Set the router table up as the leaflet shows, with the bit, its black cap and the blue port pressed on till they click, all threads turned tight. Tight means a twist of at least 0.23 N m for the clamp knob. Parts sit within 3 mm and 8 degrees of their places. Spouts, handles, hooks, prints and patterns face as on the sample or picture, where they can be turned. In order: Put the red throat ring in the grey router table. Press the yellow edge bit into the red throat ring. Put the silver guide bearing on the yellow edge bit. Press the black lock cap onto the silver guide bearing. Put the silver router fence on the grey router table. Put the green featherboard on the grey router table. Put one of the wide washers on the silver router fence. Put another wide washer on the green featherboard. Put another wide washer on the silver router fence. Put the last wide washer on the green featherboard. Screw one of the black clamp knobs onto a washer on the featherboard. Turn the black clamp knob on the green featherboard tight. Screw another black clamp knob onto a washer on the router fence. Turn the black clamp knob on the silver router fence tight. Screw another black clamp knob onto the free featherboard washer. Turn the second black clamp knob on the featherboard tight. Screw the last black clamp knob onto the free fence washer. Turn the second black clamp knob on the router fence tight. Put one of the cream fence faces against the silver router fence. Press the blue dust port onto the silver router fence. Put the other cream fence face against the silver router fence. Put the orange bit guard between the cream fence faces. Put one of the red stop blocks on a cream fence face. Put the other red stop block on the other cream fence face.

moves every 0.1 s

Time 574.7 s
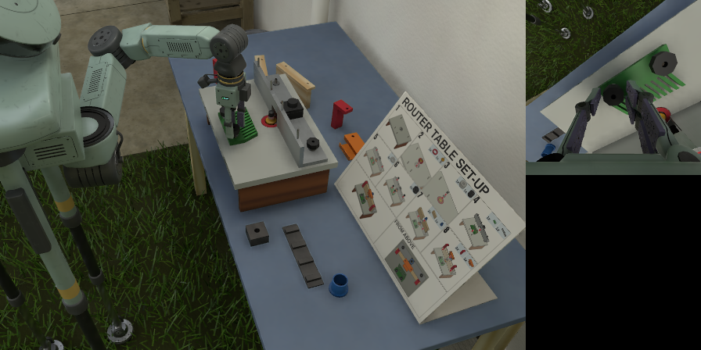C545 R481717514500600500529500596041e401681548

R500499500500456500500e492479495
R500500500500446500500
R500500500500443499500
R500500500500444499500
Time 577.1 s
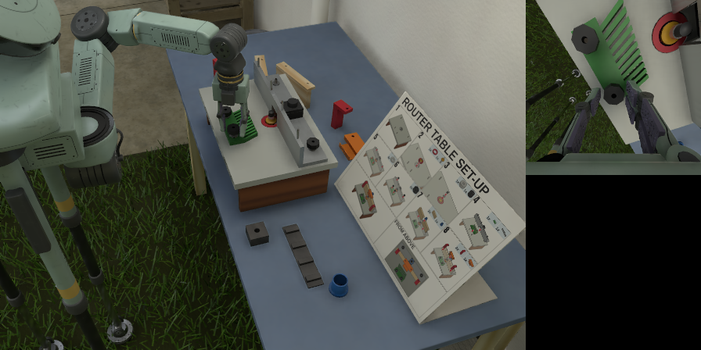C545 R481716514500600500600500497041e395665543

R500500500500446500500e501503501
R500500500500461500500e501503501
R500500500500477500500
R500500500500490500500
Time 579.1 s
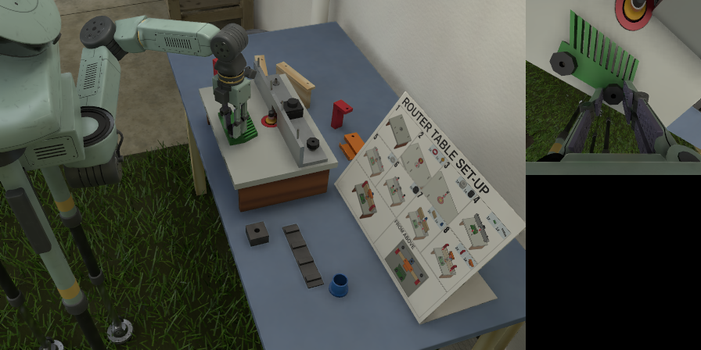C545 R481716514500600500571500430031e398673546

R499500500500556500500e500500500
R499500500500557500500e501498499
R499500500500557500500e499495498
R499500500500557501500e501500500
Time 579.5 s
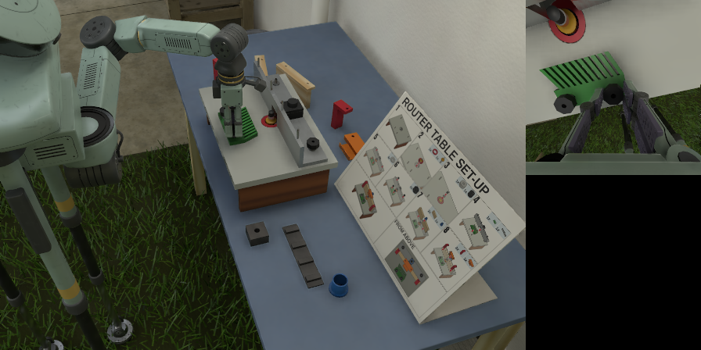C545 R481716514500600500496500400031e398673546

R499500500501556500500e500500500
R499500500500557500500e499497499
R499500501500557500500e499497499
R499500501501557500500e499499500
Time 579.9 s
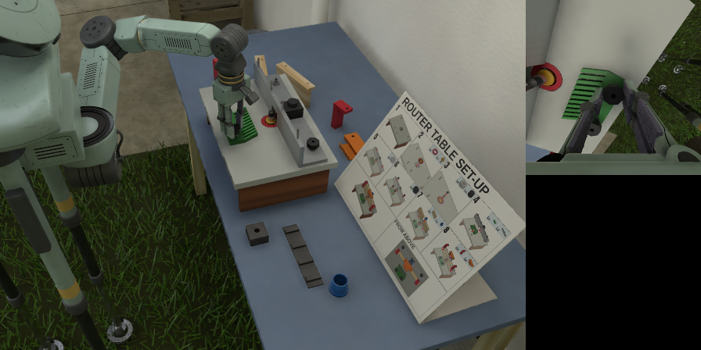C545 R481716514500600500423500436031e398673546

R499500501501556500500e500503501
R499500501500556500500e500501500
R499500501500556500500e499501500
R499500501501556500500e498495498
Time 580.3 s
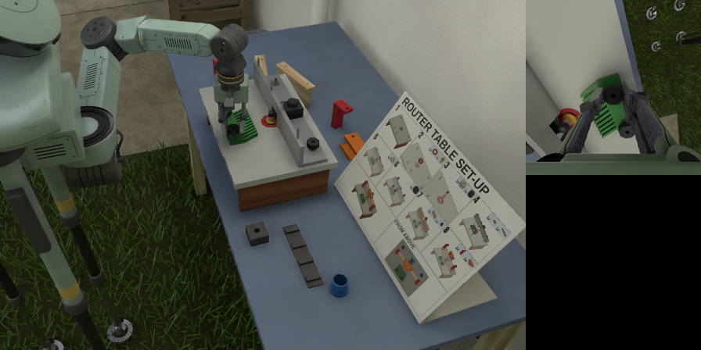C545 R481716514500600500400500502031e398673546

R499500501501557500500e500501500
R499500501500557500500e498499500
R500500501500556500500e500503501
R500500501500557500500e499499500
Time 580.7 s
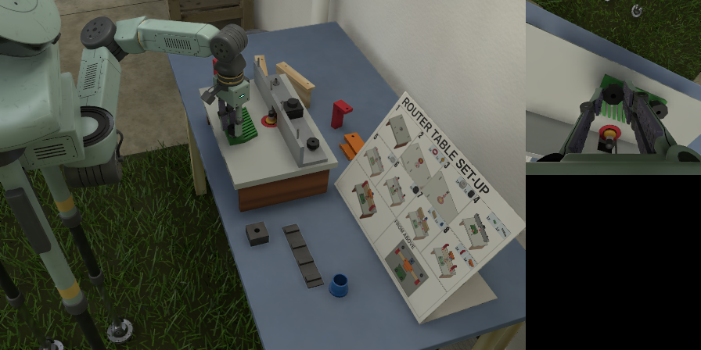C545 R481716514500600500442500582031e398674546

R500500501500556500500e501504501
R500500501500557500500
R500500500500553500500
R500500500500539500500
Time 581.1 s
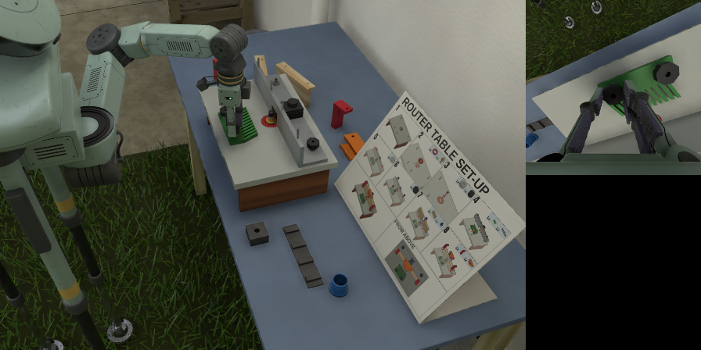C545 R481716514500600500517500598031e400679548

R500500500500523500510
R500500500500510500500
R500500500500503500500
hold
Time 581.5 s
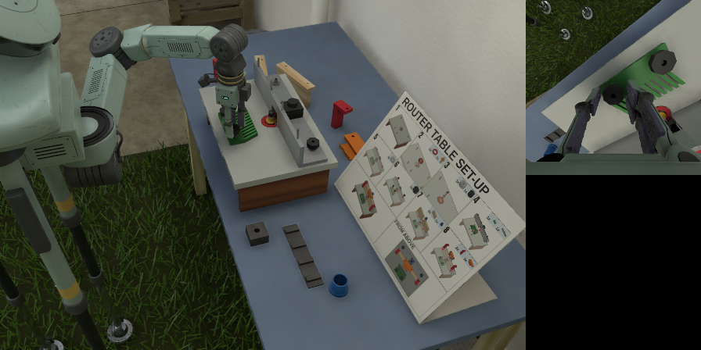C545 R481716514500600500531500595042e401682548

R500500500500496500500e497495499
R500500500500477500500e495487497
R500500500500456500500
R500500500500445500500
